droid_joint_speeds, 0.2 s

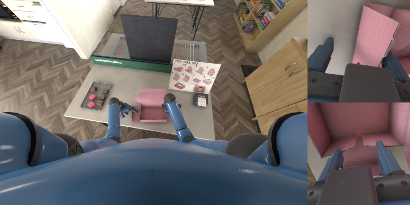R joints -17 2 92 0 -94 -75, 436 -109 81, 0 0 -100, 100 2 0, 67. L joints 12 3 80 24 -89 -13, 438 203 39, 0 -41 -91, 1 -91 41, 94. Torso joints 774. Base. Head 0 63. Camera 92 1 920, 45 0 -89, 0 -100 0

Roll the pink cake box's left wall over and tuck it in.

[0.00, 0.00, 0.00, 0.00, 0.00, 0.00, 0.28, -0.37, -0.05, 0.01, 0.03, 0.18, 0.32, 0.00, 0.000, 0.000, 0.000, 0.00, 0.00, 0.00]
